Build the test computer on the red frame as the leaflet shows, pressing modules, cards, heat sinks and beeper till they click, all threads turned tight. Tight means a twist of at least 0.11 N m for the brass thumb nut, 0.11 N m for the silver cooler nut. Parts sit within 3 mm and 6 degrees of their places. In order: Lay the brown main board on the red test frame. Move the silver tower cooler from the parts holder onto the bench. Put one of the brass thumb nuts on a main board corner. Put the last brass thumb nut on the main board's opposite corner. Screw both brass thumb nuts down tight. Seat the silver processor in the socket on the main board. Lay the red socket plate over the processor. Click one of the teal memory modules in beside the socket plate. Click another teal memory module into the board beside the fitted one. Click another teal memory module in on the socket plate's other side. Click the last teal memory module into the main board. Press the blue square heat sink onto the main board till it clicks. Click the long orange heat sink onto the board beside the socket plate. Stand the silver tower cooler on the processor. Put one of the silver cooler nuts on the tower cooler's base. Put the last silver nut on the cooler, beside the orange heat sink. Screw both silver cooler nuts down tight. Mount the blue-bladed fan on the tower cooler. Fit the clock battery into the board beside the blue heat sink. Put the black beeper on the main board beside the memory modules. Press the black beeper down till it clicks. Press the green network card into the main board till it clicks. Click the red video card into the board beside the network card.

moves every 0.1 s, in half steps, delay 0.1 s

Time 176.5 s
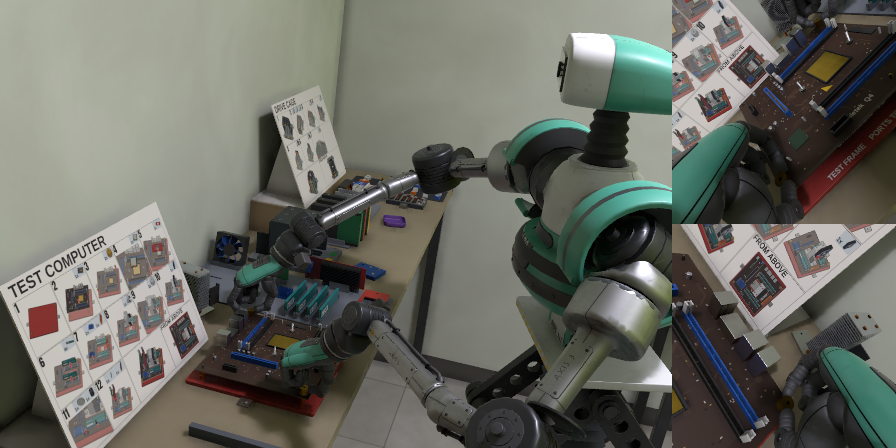C521 R473683581498600499400498493002t512535606i519560608m507543565r490540558l479540553e567606624 L504683512498600501582502442002t521465606i521440608m507457566r490459559l478460553e566632423

Rt508522485m500501498r500501499l500501498 Lt499481488i503519487m500499498r500499498l500499498
L497498495t500479486i505521485m500499498
Lt500478485i505522484m500499499r500499499l500499499
Rt507518489i503482489r499501499 Lm500499499r500498499
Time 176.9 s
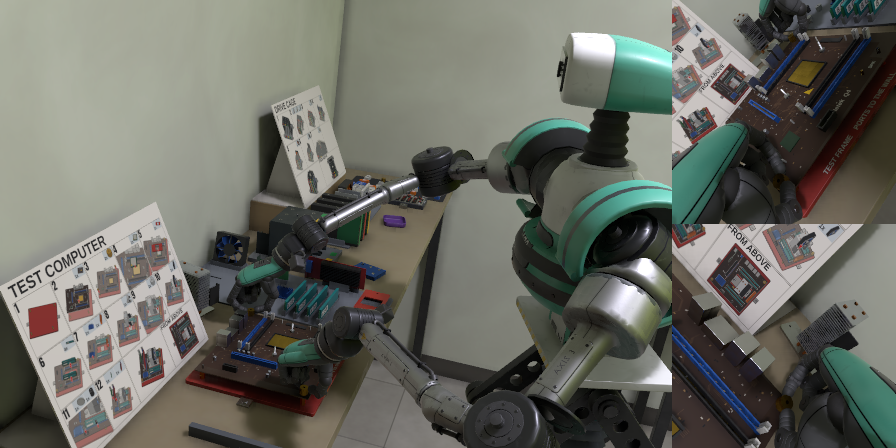C521 R473683581498600500400498501002t512535606i519560608m507544563r490541557l478541551e567607624 L504683513498600501576502435002t521465607i518440609m507455563r490458556l478458551e565631422

Rt503507496i501492496r499500500
Rt500499500i499500500r500499500l500500501
Ri500501500r501499501
Rt500498500i500502500
R502498499t500497500i500503500
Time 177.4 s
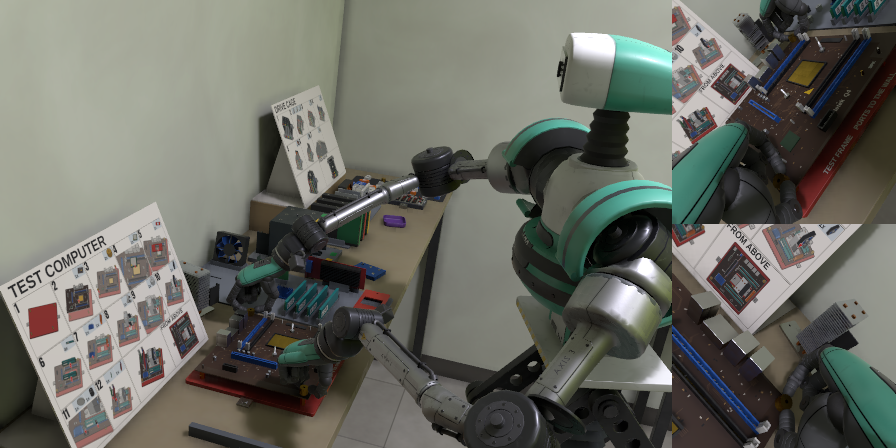C521 R473684582498600500400498501005t512534606i518562608m507544563r491541557l478541552e567607624 L504683513498600501576502435002t521465607i518440609m507455563r490457556l478458551e565631422

hold
hold
Rt501499500m500499503r500500501l500499501
Rt503499501m500500506r500499503l500500503
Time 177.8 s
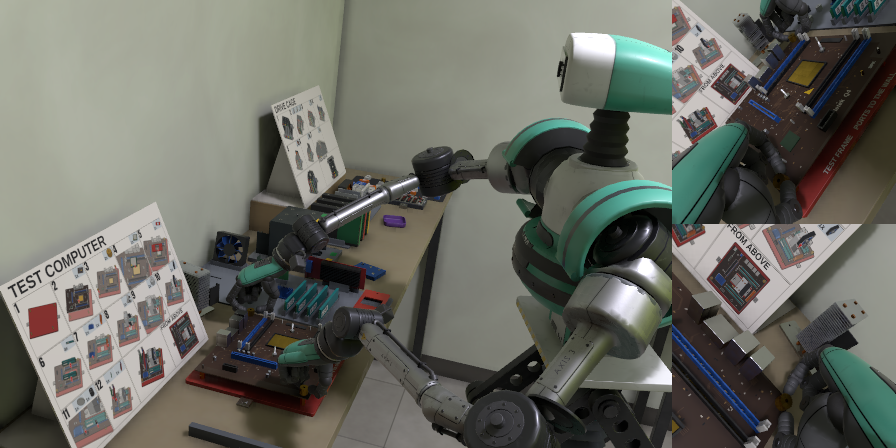C521 R473683582497600500400497501007t513532606i518564608m507544565r491540558l478541552e567607624 L504683513498600501576502435002t521465607i518440609m507455563r490457556l478458551e565631422

R499498498t504499501i500499500m500499507r499501505l501498505
R499492498m500500506r499500504l500499503 Lt498479485i505523483
R499484498t502499500m500500505r500499503
R500476500r500500502l500500502
